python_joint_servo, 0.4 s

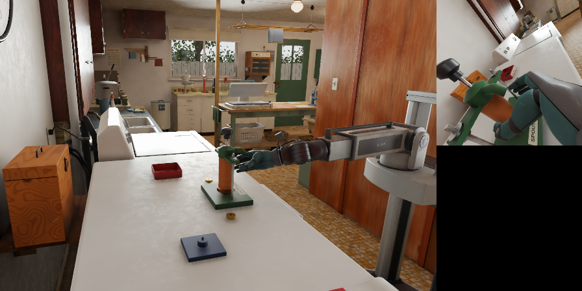R joints -16 88 92 -66 -44 158, 784 96 1061, 93 22 -29, 19 -98 -11, 79, tips 15 2 122, 21 94 122, 4 98 123, -12 100 119, -28 93 103. Torso joints 618. Base. Camera 1054 1158 1414, -18 -95 -25, -98 18 2
arm.servo_j([-0.285, 1.533, 0.092, -1.144, -0.776, 2.752])
arm.gripper.move(0.079)
arm.move_thumb(0.015, 0.002, 0.122)
arm.move_index(0.021, 0.094, 0.122)
arm.move_middle(0.004, 0.098, 0.123)
arm.move_ring(-0.012, 0.100, 0.119)
arm.move_little(-0.028, 0.093, 0.103)
torso.move(0.618)
base.move(0.000, 0.000, 0.000)

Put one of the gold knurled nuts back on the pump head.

arm.servo_j([-0.289, 1.531, 0.082, -1.151, -0.786, 2.761])
arm.gripper.move(0.076)
arm.move_middle(0.004, 0.093, 0.123)
arm.move_ring(-0.012, 0.096, 0.120)
arm.move_little(-0.028, 0.094, 0.103)
